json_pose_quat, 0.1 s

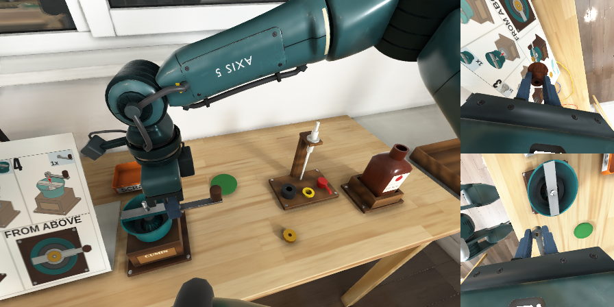R 354 57 181, -1 0 -100, 99 13 -2, 21. L 327 432 251, 13 21 -97, -84 54 0, 23. Base. Head -8 41. Camera 113 -11 500, 75 -10 -66, -14 -99 0
{"right": {"position": [0.354, 0.057, 0.181], "rotation": [0.004, -0.660, -0.751, 0.006], "gripper": 0.021}, "left": {"position": [0.327, 0.432, 0.251], "rotation": [0.109, -0.476, 0.871, 0.059], "gripper": 0.023}, "base": [0.000, 0.000, 0.000], "head": [-0.137, 0.715]}

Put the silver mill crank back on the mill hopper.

{"right": {"position": [0.377, 0.096, 0.187], "rotation": [0.003, -0.660, -0.751, 0.003], "gripper": 0.000}, "left": {"gripper": 0.000}}
